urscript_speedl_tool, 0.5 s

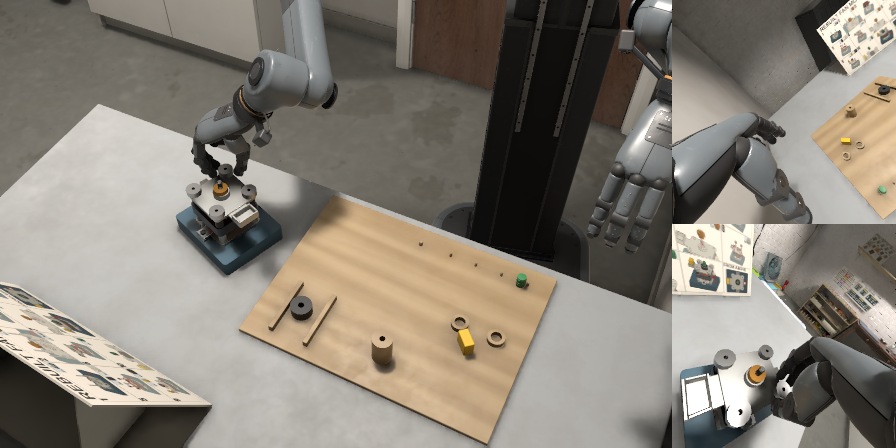R -218 921 890, 0 100 0, -98 0 19, 26, tips 15 25 123, 25 67 124, 6 68 124, -13 40 63. L 333 723 625, 0 100 0, 55 0 83, 96, tips 17 13 122, 29 -106 123, 6 -107 125, -18 -107 121. Base. Camera 1038, -3 77 64, 100 3 0

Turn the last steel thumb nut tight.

speedl(in_tool([0.002, 0.001, -0.003, -0.01, -0.01, -1.35]), a=5) # right
rq_move(188) # right
set_thumb([0.003, 0.001, 0.000]) # right
set_index([0.000, 0.000, 0.000]) # right
set_middle([0.000, 0.000, 0.000]) # right
set_ring([0.000, 0.000, 0.002]) # right
speedl(in_tool([0.000, 0.000, 0.000, 0.00, 0.00, 0.00]), a=5) # left
rq_move(0) # left
set_thumb([0.000, 0.000, 0.000]) # left
set_index([0.000, 0.000, 0.000]) # left
set_middle([0.000, 0.000, 0.000]) # left
set_ring([0.000, 0.000, 0.000]) # left
set_base([0.000, 0.000, 0.000])
